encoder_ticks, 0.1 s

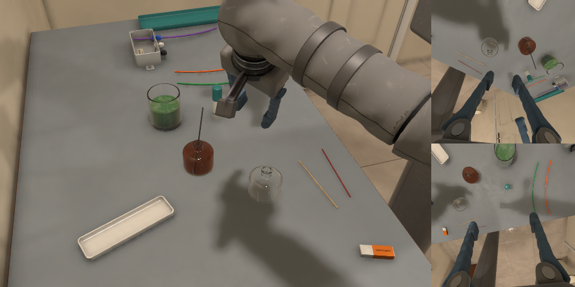R joints 94 59 -78 123 -125 127 -152, 419 -257 278, 0 0 -100, -13 -99 0, 124. L joints 85 19 -79 86 -109 102 -113, 508 -42 224, -20 -34 -92, 56 -81 18, 46. Camera 764 483 689, -24 -69 -69, -94 33 0
3114,2717,1157,3446,624,3490,318,124,3010,2264,1145,3024,812,3210,764,46

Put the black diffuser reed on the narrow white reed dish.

3114,2718,1158,3446,625,3489,318,124,2954,2212,1191,2931,806,3165,849,46
